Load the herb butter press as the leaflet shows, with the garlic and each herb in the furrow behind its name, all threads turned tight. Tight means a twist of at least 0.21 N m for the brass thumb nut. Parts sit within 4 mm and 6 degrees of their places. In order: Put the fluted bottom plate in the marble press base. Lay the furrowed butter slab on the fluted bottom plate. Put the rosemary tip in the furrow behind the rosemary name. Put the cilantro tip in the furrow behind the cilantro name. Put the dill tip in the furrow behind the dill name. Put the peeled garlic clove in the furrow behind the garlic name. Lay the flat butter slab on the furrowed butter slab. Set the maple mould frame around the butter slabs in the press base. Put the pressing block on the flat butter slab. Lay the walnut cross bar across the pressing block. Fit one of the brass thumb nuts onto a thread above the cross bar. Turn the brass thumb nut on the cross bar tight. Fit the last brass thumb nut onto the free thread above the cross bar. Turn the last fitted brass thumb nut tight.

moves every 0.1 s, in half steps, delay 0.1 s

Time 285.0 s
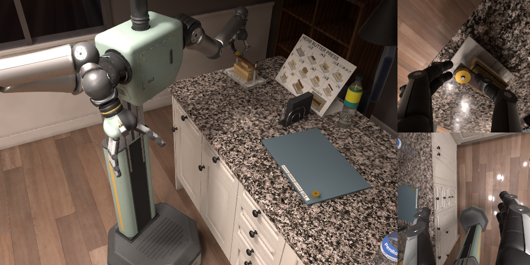C539 R460685449539590480417526451126t500425645i523574647m500574647r477574647e359635471 L563763761500600501591500459041t500530645i523472647m500471647r477398630e522719682

L494502498t500495500i500504500m500505500
Lt500491500i500508500m500508500
L498498499500508500500t500489500i500510500m500511500
L498500499500544500500t500494500i500505500m500506500
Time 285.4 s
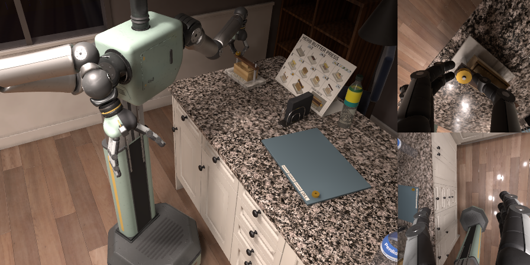C539 R460685449539590480417526451126t500425645i523574647m500574647r477574647e359635471 L562763761500600500590500456027t500523645i523478647m500478647r477398630e521719682

L498498499500584500500t500499500i500505500m500506500
L498498499502604501500t500497499i500501500m500504499
L498498499503608499500t500493498i500503499m500507498r500502502
L498498499501606498500t500489496i500505498m500509496r500506505
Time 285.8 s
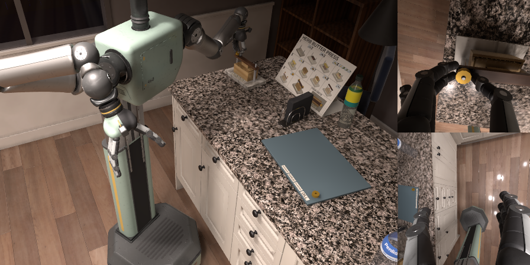C539 R460685449539590480417526451126t500425645i523574647m500574647r477574647e359635471 L562763761500600501548501412025t500522646i523482647m500479648r477398630e521719682

L498498499500604500500i500505498
L500498500500606500500t500489496i500505498m500511496r500506505
L500496500501606498500t500490497r500506505
L501496498501606498500i500502500r500506505e502480515
